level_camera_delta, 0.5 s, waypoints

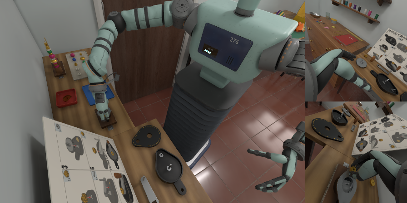R -158 542 375, 0 100 2, 19 2 -98, 10, tips 12 27 104, 20 51 105, 5 50 104. L 342 447 142, -88 45 12, 4 -19 98, 81, tips 13 10 103, 18 -89 104, 3 -89 105. Base. Camera 601, 6 76 65, 100 -8 0

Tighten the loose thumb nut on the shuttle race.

R500500499499618500490t501513495i499493498m500496498 L500500500500500500500 B500500500
